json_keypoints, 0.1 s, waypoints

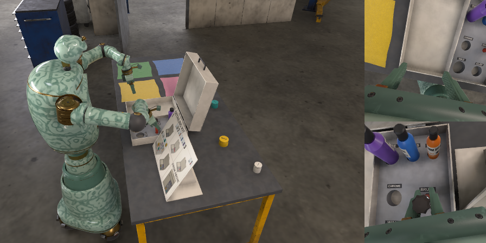R 510 -39 75, 48 8 -87, 16 -99 0, 18. L 403 231 214, 18 -1 -98, -1 -100 0, 79. Base. Camera 291 -1366 1160, 22 76 -61, 96 -26 1
{"right": {"points": [452.4, -48.7, 180.0, 507.3, -20.4, 75.4, 513.5, -57.7, 75.4]}, "left": {"points": [381.6, 231.3, 331.6, 402.6, 181.0, 213.7, 404.0, 280.3, 213.4]}, "base": [0.0, 0.0, 0.000]}

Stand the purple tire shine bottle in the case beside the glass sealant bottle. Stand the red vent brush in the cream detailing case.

{"right": {"points": [452.2, -49.2, 177.1, 507.4, -22.3, 72.5, 513.1, -56.7, 72.5]}, "left": {"points": [382.1, 232.0, 331.1, 402.7, 181.6, 213.2, 405.0, 280.9, 213.0]}, "base": [0.3, 0.5, 0.000]}
